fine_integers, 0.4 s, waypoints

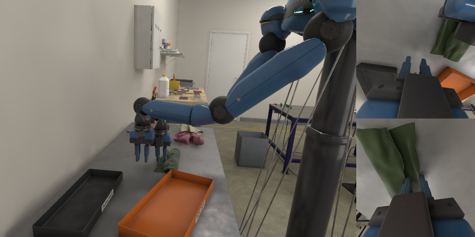R 554 -101 14, -7 0 -100, 100 -3 -7, 23. L 623 21 65, 0 0 -100, -100 2 0, 26. Base. Camera 442 893 469, 4 -97 -24, -100 -6 5
55401,-10097,1350,-22142,-21529,826,2298,62316,2058,6489,-21941,22472,37,2644,0,0,0

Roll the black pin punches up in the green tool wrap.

55355,-10092,680,-22093,-21488,882,2906,62502,2054,6364,-21952,22484,61,2644,-4,19,1
